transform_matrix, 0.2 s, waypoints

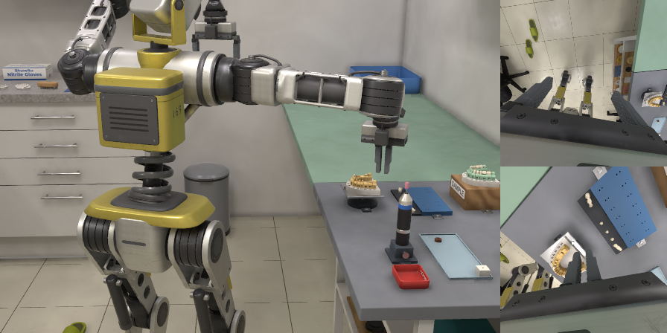R 291 -506 100, 5 -1 -100, -11 -99 0, 11. L 403 -3 334, 0 0 -100, 0 -100 0, 110. Base. Camera -1240 -626 612, 90 29 -32, 30 -95 0
right matrix: 0.992 -0.113 0.049 0.291 -0.113 -0.994 -0.010 -0.506 0.050 0.004 -0.999 0.100; gripper: 0.011
left matrix: 1.000 0.001 0.002 0.403 0.001 -1.000 -0.001 -0.003 0.002 0.001 -1.000 0.334; gripper: 0.110
base: 0.000 0.000 0.000

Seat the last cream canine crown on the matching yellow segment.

right matrix: 0.968 0.176 -0.181 0.296 0.173 -0.984 -0.033 -0.555 -0.184 0.000 -0.983 0.082
left matrix: 1.000 0.001 0.002 0.404 0.001 -1.000 -0.001 -0.003 0.002 0.001 -1.000 0.334
